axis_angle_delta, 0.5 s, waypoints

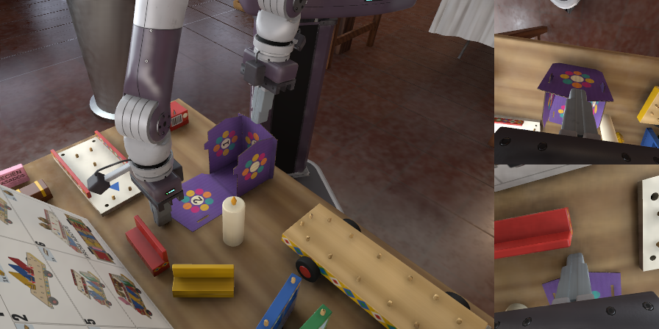R 469 -447 12, 1 0 -100, -88 -48 -1, 0. L 355 -239 138, 6 -12 -99, 88 48 -1, 0. Base. Camera 919 -405 550, -71 18 -68, 22 98 4

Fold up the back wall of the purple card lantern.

right position: -0.2 0.4 0.1; rotation: 0.87 0.45 -0.19 0.2
left position: 0.0 0.1 -0.5; rotation: 0.80 0.60 0.03 0.2; gripper: 0.0
base: 0.0 0.0 0.0
